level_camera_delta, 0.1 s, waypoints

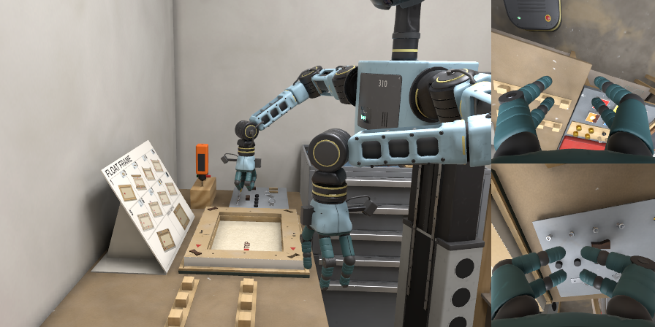R 4 460 1566, -1 100 -2, 22 2 98, 17, tips 19 -16 109, 19 17 109, -19 16 109, -19 -17 109. L 147 367 754, 0 100 0, 24 0 -97, 59, tips 18 38 131, 19 -38 131, -19 -38 131, -19 38 131. Base. Camera 503, 0 22 98, 100 -1 0

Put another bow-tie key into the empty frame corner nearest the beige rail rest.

R538513670501475500501t500500500i500501500m500500500r500501499 L500500499500501501501i500499500m500500500r500500500 B500500500
